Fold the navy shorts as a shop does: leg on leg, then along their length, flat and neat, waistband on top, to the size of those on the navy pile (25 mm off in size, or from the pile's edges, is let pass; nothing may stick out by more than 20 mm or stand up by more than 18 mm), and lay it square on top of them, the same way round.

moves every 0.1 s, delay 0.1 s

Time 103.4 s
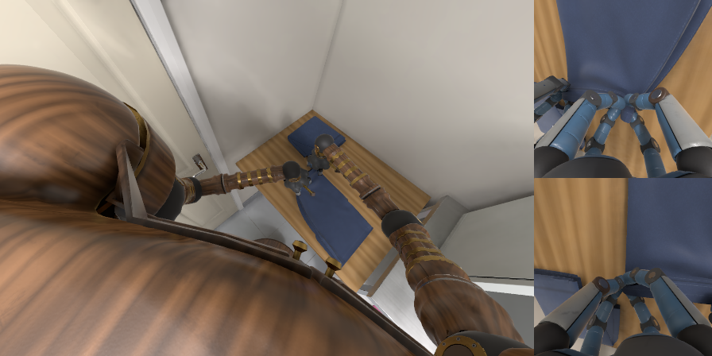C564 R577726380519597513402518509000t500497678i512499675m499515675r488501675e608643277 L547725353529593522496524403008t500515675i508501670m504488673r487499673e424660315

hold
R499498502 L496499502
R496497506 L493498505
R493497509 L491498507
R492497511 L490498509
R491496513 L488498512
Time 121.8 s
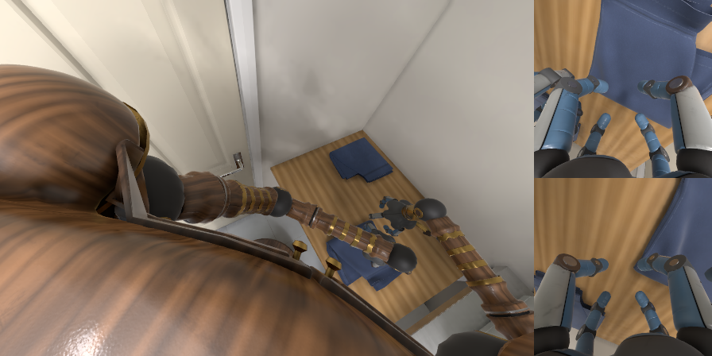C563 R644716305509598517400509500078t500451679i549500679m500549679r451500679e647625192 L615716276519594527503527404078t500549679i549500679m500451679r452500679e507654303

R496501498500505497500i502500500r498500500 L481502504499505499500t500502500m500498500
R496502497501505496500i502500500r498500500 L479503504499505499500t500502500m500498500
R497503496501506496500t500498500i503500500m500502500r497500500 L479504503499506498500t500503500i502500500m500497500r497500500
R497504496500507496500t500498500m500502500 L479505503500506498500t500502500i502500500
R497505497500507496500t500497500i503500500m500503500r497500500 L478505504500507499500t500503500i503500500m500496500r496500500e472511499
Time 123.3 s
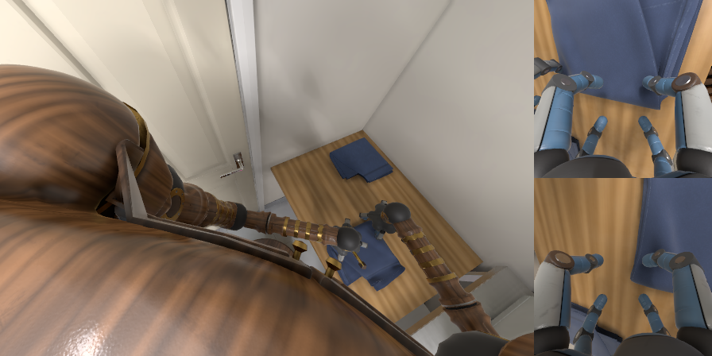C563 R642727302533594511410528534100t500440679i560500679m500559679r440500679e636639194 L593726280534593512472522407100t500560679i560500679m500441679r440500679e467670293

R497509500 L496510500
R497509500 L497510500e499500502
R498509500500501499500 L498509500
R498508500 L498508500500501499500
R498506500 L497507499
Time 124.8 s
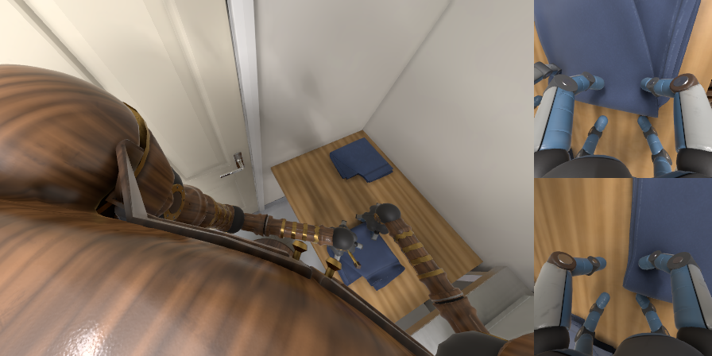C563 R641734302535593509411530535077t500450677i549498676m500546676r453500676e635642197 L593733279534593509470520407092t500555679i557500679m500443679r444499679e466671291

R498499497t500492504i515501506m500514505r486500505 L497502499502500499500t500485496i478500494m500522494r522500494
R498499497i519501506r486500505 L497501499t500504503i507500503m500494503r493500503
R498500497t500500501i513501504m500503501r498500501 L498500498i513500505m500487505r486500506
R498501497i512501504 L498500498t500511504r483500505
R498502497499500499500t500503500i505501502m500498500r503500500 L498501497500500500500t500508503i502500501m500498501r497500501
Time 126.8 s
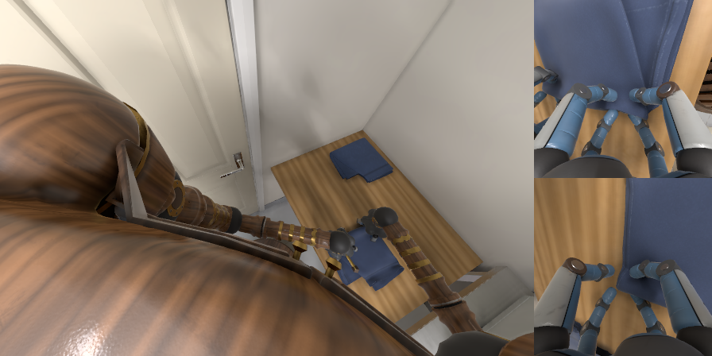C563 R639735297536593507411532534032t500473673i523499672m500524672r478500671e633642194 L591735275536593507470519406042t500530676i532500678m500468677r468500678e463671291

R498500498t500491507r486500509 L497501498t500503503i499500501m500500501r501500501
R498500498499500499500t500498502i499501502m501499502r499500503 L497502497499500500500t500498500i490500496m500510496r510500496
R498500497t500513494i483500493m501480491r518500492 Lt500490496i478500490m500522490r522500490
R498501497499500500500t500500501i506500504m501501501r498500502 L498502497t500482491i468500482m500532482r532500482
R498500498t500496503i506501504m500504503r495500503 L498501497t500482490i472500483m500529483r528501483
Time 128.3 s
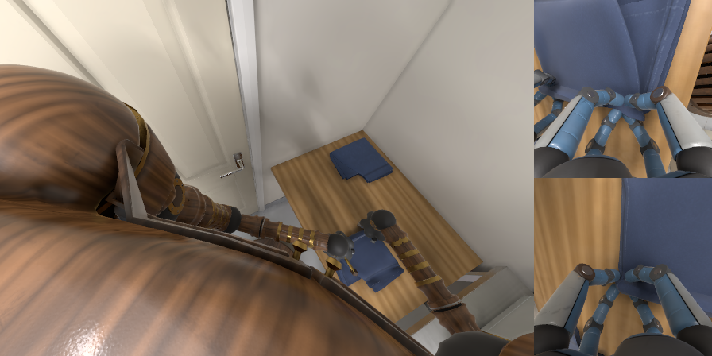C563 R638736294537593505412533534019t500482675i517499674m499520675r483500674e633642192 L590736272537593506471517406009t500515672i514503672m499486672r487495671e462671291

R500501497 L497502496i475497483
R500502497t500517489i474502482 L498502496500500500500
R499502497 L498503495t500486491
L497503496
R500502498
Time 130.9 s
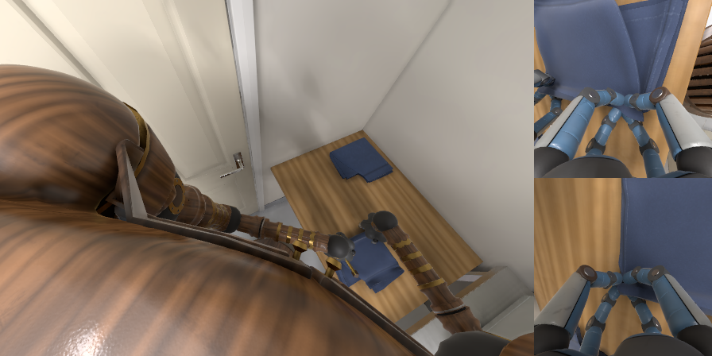C563 R638733292537593505412533534012t500485674i514499672m499517674r487500673e634640191 L589733270537593506471517406009t500514673i513504673m499486673r487495672e462671291

R500488500 L498488499
R501487499m501472481 L499487498m501527480
R501486499e501497496 L499487498501500501500t500484490
R502485499501500500500e501497495 L499486498
R502484499e503496495 L500484497r526505482
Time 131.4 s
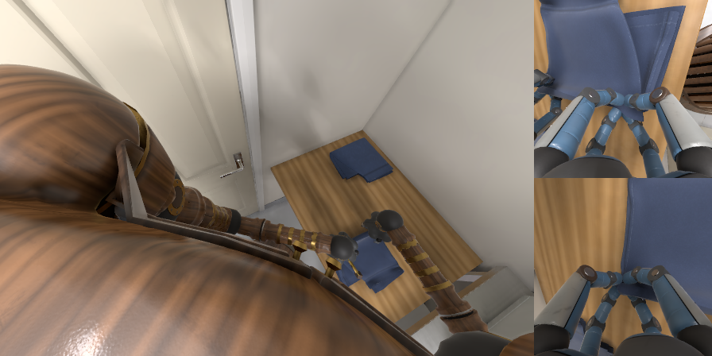C563 R638726292536593507412532534012t500485674i514498673m499517674r487500673e635638188 L590726270536593507471518406008t500514673i513504673m499486674r488494672e463672287

R502483498 L500483497501500500500i473496481
R502483498501500500500 L500483497
R502482499 L499482498501500500500
R503481499 L499482498i473496480m501528480
R503480500501500500500 L500481498501500500500
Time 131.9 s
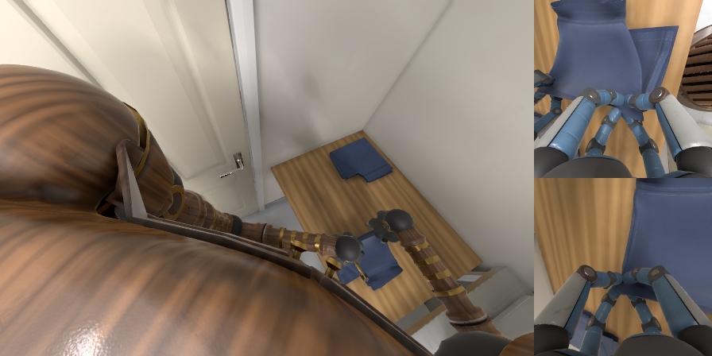C563 R639717291536593508411531534012t500485674i514498673m499517674r487500673e638635186 L591717269536593508471519406008t500514673i513504673m499486674r488494672e465672283

R503480500 L500481499
R504480500 L501480499501501500500t500483489m501528479
R503481501501500500500e502496498 L500480499
R502487501e500499498 L499487499r527506481
hold
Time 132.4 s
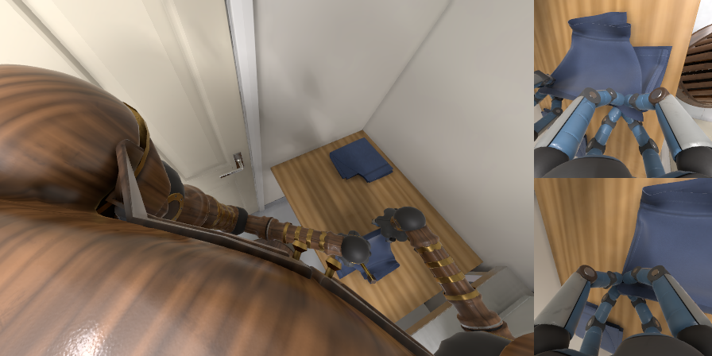C563 R640708291535593509411530535012t500485674i514498673m500517674r487500673e639632184 L592708269536593509470521407008t500514673i513504673m499486674r488494672e469670290

hold
Li472496480
hold
L497499499
R499501502 L496502501i472496479
R497504504 L495505503
R496507506 L494507505
R496508507499500499500 L494508506
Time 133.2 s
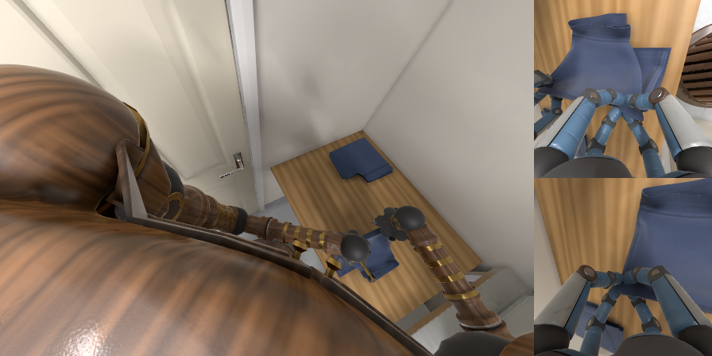C563 R640709292535593509411530535012t500485674i514498673m500517674r487500673e639633185 L591709270536593509470520407008t500514674i513504674m499486674r488494672e469671289

R496509507 L494510506e492502491
R495510507 L494511507499500500500e492501490
R496512507 L494512507e492501496
R496512507 L494513507e493500505
R495513507499500499500 L494513507
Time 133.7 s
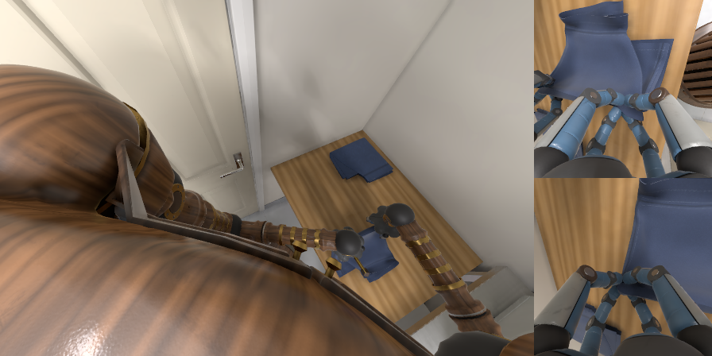C563 R638716296536593508411531535012t500485674i514498673m500517674r487500673e637637191 L590716274536593508470519406008t500514674i513504674m499486674r488495672e463672285

R495514507 L494513507
R496515507 L494515507499500500500
R496515507 L494516506
R496515506 L495516505499500499500
R497515504499500499500 L495516505
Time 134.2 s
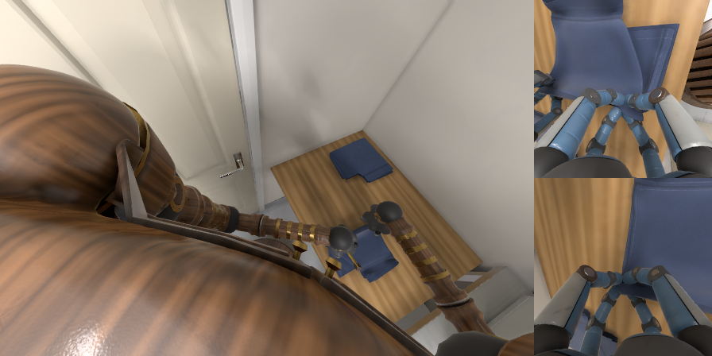C563 R636724300536593507412532534012t500485674i514498673m499517674r487500673e636640195 L588724277536593508471519406008t500514674i513504674m499486674r488494672e461671291

R497515504 L495515504
R498514503e494507505 L496514503499500500500
R498511501 L497512500
R499509500 L498510499
R500508499 L499508499
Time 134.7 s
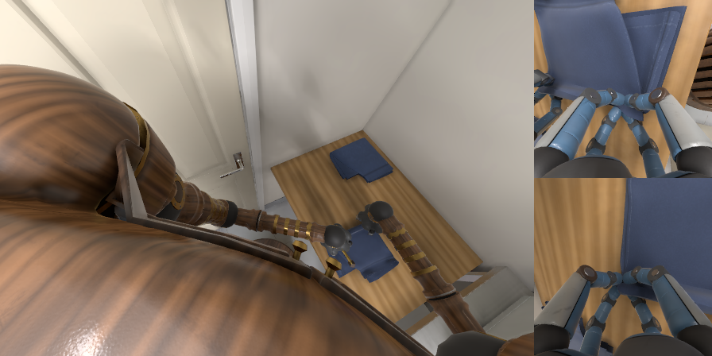C563 R635732302537593506412533534012t500485674i514498673m499517674r487500673e633643199 L587732279537593507471518406008t500514674i513504674m499486674r488494672e459670296

R500507499 L499507499
R500506499 L499506498
R501505499 L499506498
R501503499
Rt500517489
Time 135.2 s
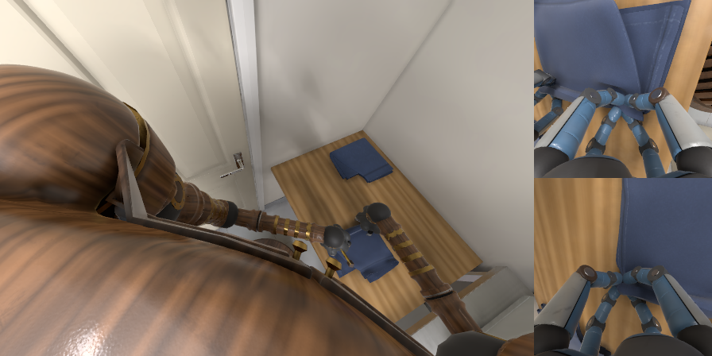C563 R636736302537593506412533534012t500485674i514498673m499517674r487500673e633644199 L587735280537593507471518406008t500514674i513505674m500486674r488494672e459670296

R500501500
R501500501i475502483m501473482r526500482 L499501500t500485490i475495481m500526481r524506483
R501500502t500515491i477502485m501475484r524500484 L499500501t500489494i481495487m500520487r518506489
R501499502t500514491i478502486m501476485r523500485 L499500501t500491495i483495489m500518489r516504491
R501499502t500509495i484501491m501482490r516500490 L499500501t500494497i488495493m501512493r511504495
R501499502t500498501i498501500m501496499r501500499 L499500501t500503501i501495500m501500499r499504501
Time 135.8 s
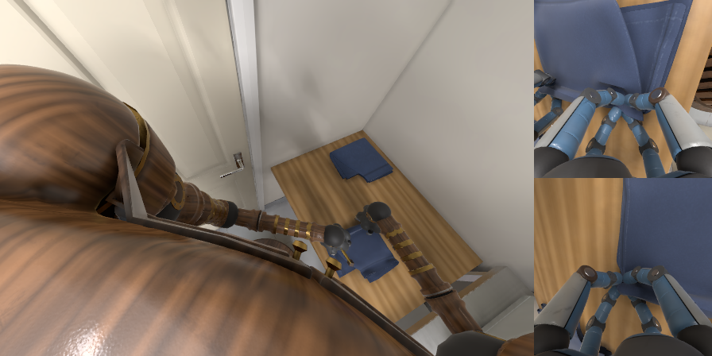C563 R636735303537593506412533534013t500485674i515499673m499517674r487500673e633644200 L588735281537593507471518406009t500515674i513505674m499486674r488494673e459670296

R501499503t500490504i510502505m501508504r488500505 L499500501t500511504i512496504m501489504r488504505
Rt500489504i512502505m501509504r487500505 L499499502t500509504i511496504r487506505
R500499502t500487504i515502505m501512504r484500505 L500499502t500512504i515497504m500486504r484506505
R499499502t500495501i512502504r493500502 L500500501i510498503r488505503
R499499501t500496500i514502503m500506501r495500500 L499500501t500513502i512498502m500493501r487504502
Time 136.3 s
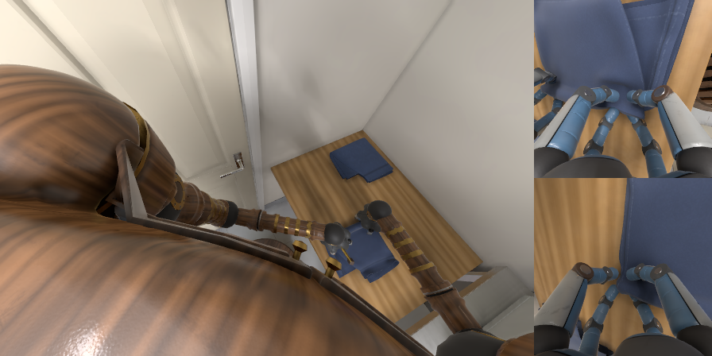C563 R637735304537593506412533534034t500473679i524499677m500526678r474500679e633644201 L588735282537593506471518406030t500524678i525500678m500474678r475499678e459670296

R499499501501500500500t500499500i511502503m500501500r499500500 L499500501501500500500t500510502i503500500m500499500r492502501
R499499501501500501500t500496500i514502503m500503500r496500500 L500500501t500513502i502501499m500498499r494500500
R500499501501500501500t500498500m500501500r498500500 L500500501t500512502
R500500501t500495500i514502503m500504500r495500500 L500500501501500500500t500513502i502500499m500496499r495498499
R499500501501500500500t500498500i511502502m500502499r498500500 L499500501t500512502i503500500m500496500r498498499
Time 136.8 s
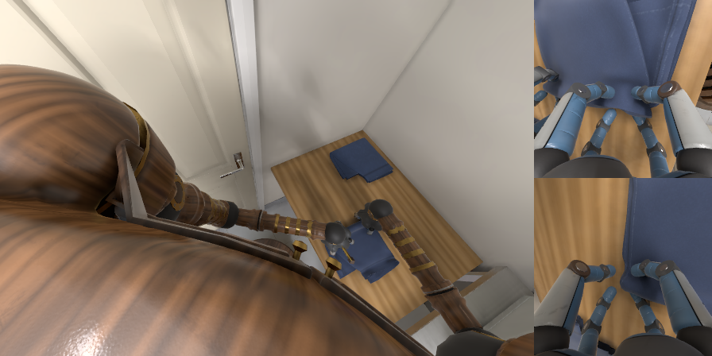C563 R637734305536593507412531534046t500468679i535500679m500532679r468500679e633644202 L588734283536593507471519406049t500536678i534500679m500467679r462502680e460671295

R499500501t500495500i514501502m500505500r495500500 L499500501501500501500t500511502i504500500m500495500
R499500501501500500500t500498500i511501502m500502500r498500500 L500500502t500512502i505500500m500494500r499499500
R499500502t500495500i514501502m500505500r495500500 Li504500500m500496500
R499500502501500500500t500498500i511501502m500503500r497500500 L499501501502500500500t500511502i505500500m500495500r497500500
R499500502t500495500i514501502m500506500r494500500 L499501502t500509502r497500500
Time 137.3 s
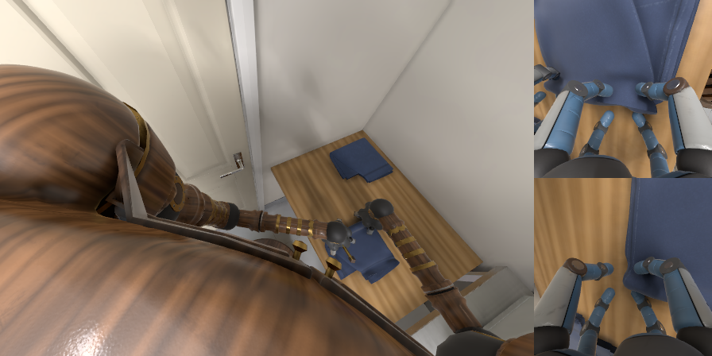C563 R638734307536593508412531535057t500461679i542500678m500538679r462500679e633644202 L589734284535593508471519406064t500544678i539500679m500460678r460500679e461671294

R499500501t500498500i511501502m500503500r497500500 L500500502t500510502i505500500m500495500r495500500
R499500501501500500500t500495500i513501502m500505500r495500500
R500500501t500497500i510501502m500503500r497500500 L499501501t500510501i504500500m500496500r496500500
R500500502t500495500i513501502m500505500r495500500 L499501502i503500500r497500500
R499500502501499500500t500498500i510501502m500503500r497500500 L500501502t500510501i504500500m500496500r496500500
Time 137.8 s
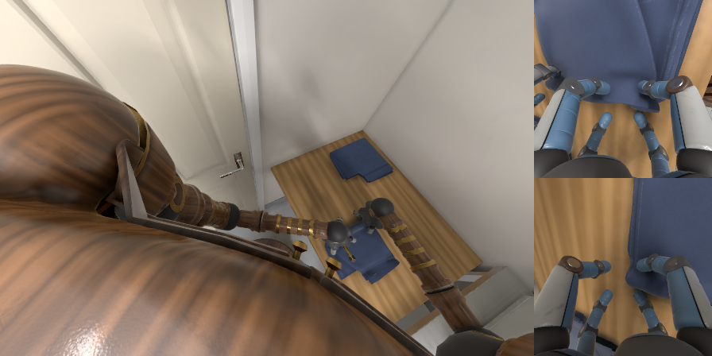C563 R638734308535593509412530535068t500456679i547500678m500543679r457500679e633644202 L589734285535593509471520406074t500549678i545500679m500455678r455500679e461671294

R499500501t500496500i513501502m500505500r495500500 L500500502502500500500t500508502
R499500501501500500500i510501502m500503500r497500500 L499500501t500509502i504500500m500496500r496500500
R499500501t500496500i511501502m500504500r496500500 L499501501t500507502
R499500500501500500500 L499501501t500506502
Lt500505502
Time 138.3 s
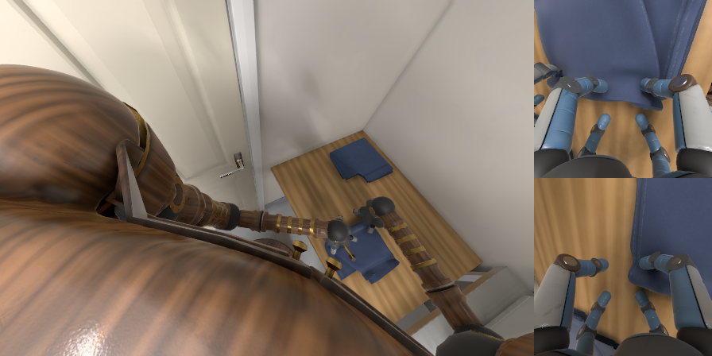C563 R638733309535593509411530535080t500450679i553500679m500549679r451500679e634644203 L590733287535593510471521407085t500554679i550500679m500450679r449500679e462671294

R499501499 L499501500t500504501
Ri507501502 Lt500503501
Ri506501502 Lt500502501
hold
R499499499i505501502 L499500500t500501501
R499497498 L499498500
R499494497501500500500i504501501 L500494499502500500500t500501500
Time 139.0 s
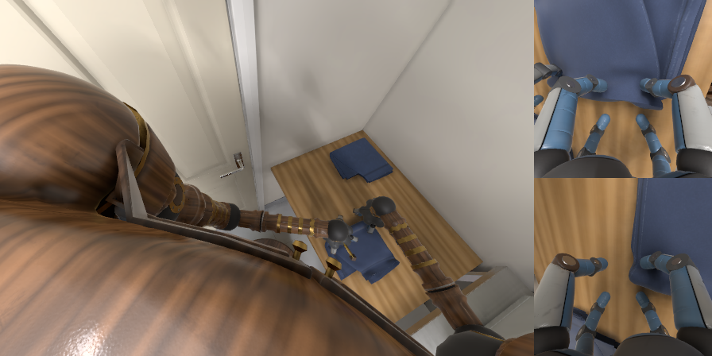C563 R639733309535593510411530535082t500450679i554500680m500551679r449500679e634644203 L590733286535593509471520407085t500553680i551500679m500449679r449500679e462671293

R499490497502500501500i502501501 L500490498502500501500t500499500
R499486497i501500500 L500487497502500501500
R500485497502500500500i498500499e501497492 L500485497502500500500t500498499
R500484497502500500500i495499499e501497491 L500484497502500500500t500498499
R500484497502499501500i495499499e502496492 L499485497502500501500
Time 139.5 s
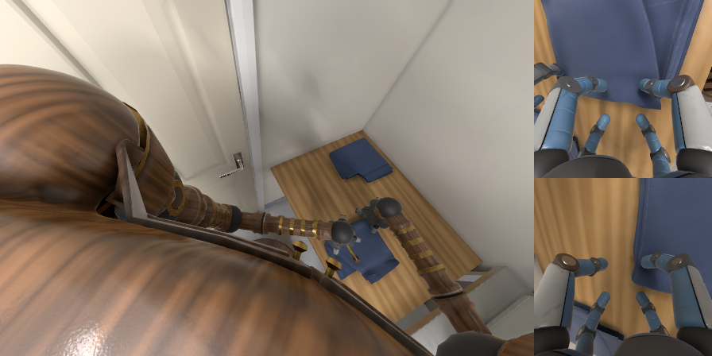C563 R639726308534593513411527536082t500450679i554501680m500551679r449500679e635642198 L590726285534593512470523407083t500552679i551500679m500449679r449500679e464671291

R500486498 L499486498502500500500
R500488498501500501500 L500487498502500500500
R499491498 L499491498
R499493499501500500500 L499494499
hold
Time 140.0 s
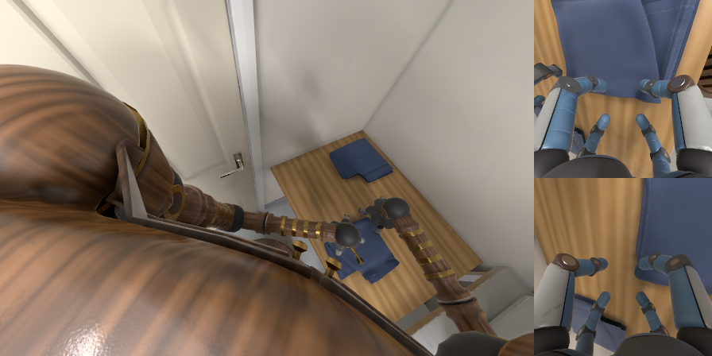C563 R639720307532594515410525536082t500450679i551500679m500551679r449500679e636640196 L590720284533593515470525408082t500551679i551500679m500449679r449500679e466671292

L498498499
L498499499
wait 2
R499499499
hold
R500499499
hold
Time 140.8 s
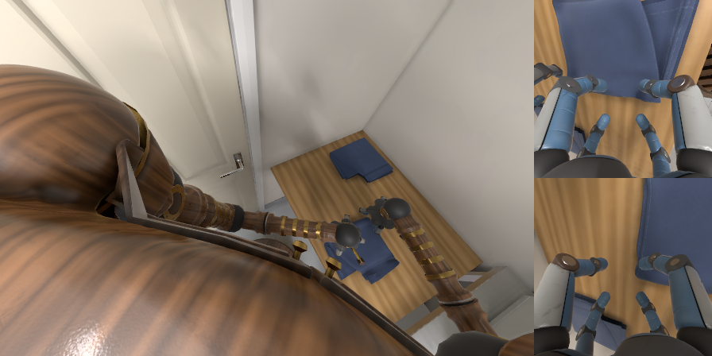C563 R639720307532593515410525536082t500450679i551500679m500551679r449500679e636640195 L591720284533593515470525408082t500551679i551500679m500449679r449500679e466671292

hold
hold
R498500496t500502499i497500499m500497499r503500499 L500500497i499500500r501500500
R498501492t500508498i489500497m500489497r511500497 L501501493501500500500t500494499i491500498m500509498r510500498
R499501489t500505500i495500500m500495500r505500500 L501502491t500498500i498500500m500502500r502500500
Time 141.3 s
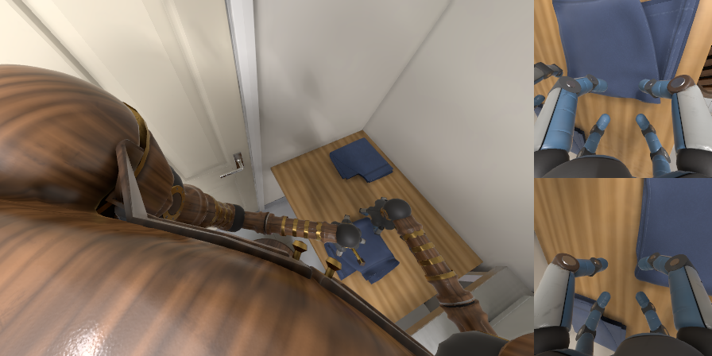C563 R639720305533593515410525536075t500452678i548500678m500547678r453500678e636639193 L591720283533593515470526408079t500550679i549500678m500451678r451500679e467670292

R498502488t500506499i491500498m500491498r509500498 L502502490t500496500i496500500m500504500r504500500
R498502488t500499501i501500501m500501501r499500501 L502503490t500496500i497500501m500502501r503500501
R498503488t500503501i497500501m500497501r503500501 L502503490
R498503488501500500500 L502503490500500500500t500496500i495500500m500504500r505500500
R498504487t500504501i496500501m500497501r504500501 L503504490t500496500i495500500m500504500r505500500
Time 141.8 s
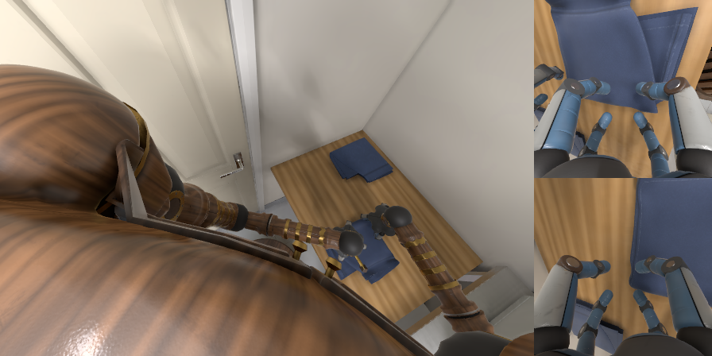C563 R639722299533593515410525536065t500457679i543500679m500542679r458500679e635638189 L593722279532593516470526408069t500544678i544500679m500455679r457500679e469670293

R498504487t500505500i495500500m500495500r505500500 L502505489501500500500t500496500i495500500m500504500r505500500
R499504488500500501500t500507498i490500497m500490497r510500497 L502504489t500496500i495500500m500504500r505500500
R498505489t500516493i477500490m500477490r523500490 L502504490t500496500i495500500m500504500r505500500
R498505489t500504500i497500500m500497500r503500500e504493493 L501505492t500496500i495500500m500504500r505500500
R498505491501500500500t500500502i502500503m500502503r498500503e504493494 L501506493t500496500i495500500m500504500r505500500
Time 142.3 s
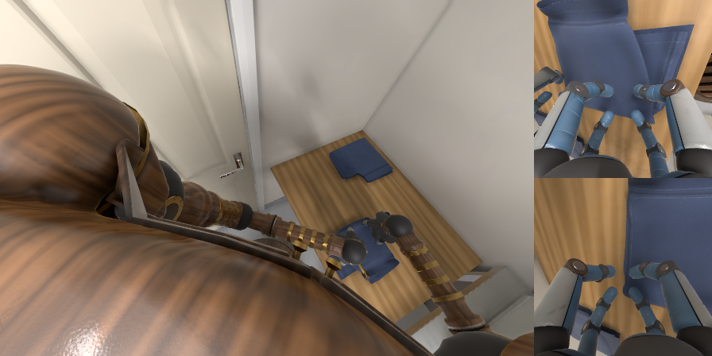C563 R639725292532593516410524537034t500472675i525500674m500525674r476500674e635635182 L595725273532593517470527408055t500537678i535500679m500462679r465500679e474669294

R499505493t500497503i505500505m500505505r495500505e501496494 L501506493501500500500t500496500i495500500m500506500r505500500
R498506494t500502501i499500502m500499502r501500502e503495497 L500506494t500496500i495500500m500504500r505500500
R498506495t500504501i496500501m500497501r504500501e506493500 L499506495t500496500i495500500m500506500r505500500
R499506496t500504500i495500500m500496500r504500500e505496500 L498506496t500496501i495500500r505500500
R498506496t500505500i495500500m500495500r505500500e501499499 L498506497t500494501i495500500m500506501r506500500
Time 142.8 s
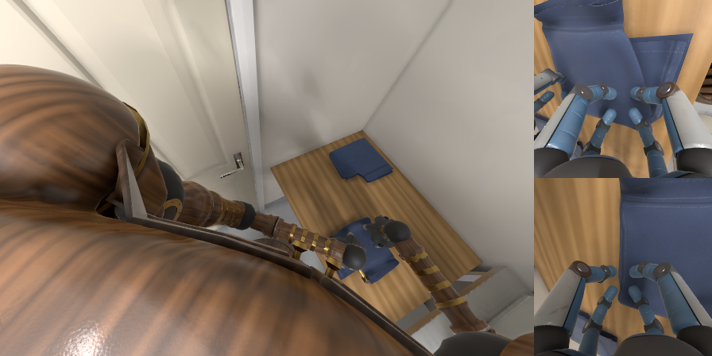C563 R639729290532593517410524537038t500471679i528500679m500529679r472500679e637633180 L596729270532593518470528409043t500531678i529500679m500469679r471500679e476668294

R498506497t500505500i495500500m500495500r505500500 L498506497t500495500i495500500m500505500r505500500
R499506498t500505500i495500500m500495500r505500500 L499506498t500494500i494500500m500505500r506500500
R499506498t500505500i495500500m500495500r505500500 L499507498t500494500i495500500m500506500
R498505498t500507497i489500495m500490495r511500495 L498506499t500495500i495500500m500505500r504500500
R498505498t500515492i478500487m500478487r522500487 L498506498t500496500m500506500
